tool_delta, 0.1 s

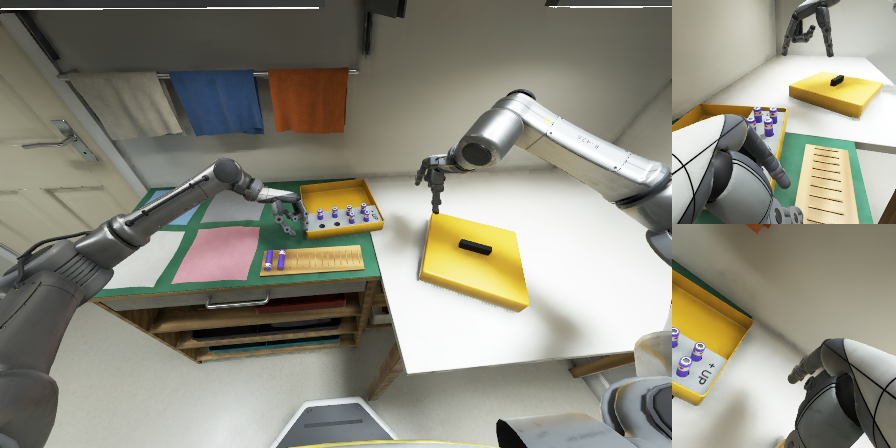R 247 386 492, 0 100 0, -6 0 100, 74, tips 9 -10 133, 17 112 134, 7 47 80, -11 44 71. L -109 471 442, 34 83 -45, -83 4 -56, 11, tips 15 -31 134, 16 -70 136, 7 -47 81, -11 -43 71. Base. Head -4 45. Camera 563, 0 71 70, 100 0 0

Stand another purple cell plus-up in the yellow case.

R500500500500500500499t500500500i500500500m500500500r500500500 L494523504488499516501t500501500i500500500m500500500r500500499
